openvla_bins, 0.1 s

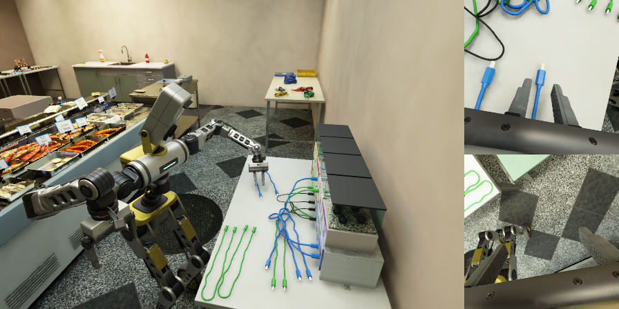R -317 255 725, 2 89 45, -52 39 -76, 110. L 160 169 1541, 6 96 -26, -100 5 -5, 31. Base. Camera 911, -2 -89 -45

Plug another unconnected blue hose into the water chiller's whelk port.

128 128 128 128 128 128 255 129 134 126 128 128 128 72 128 128 128
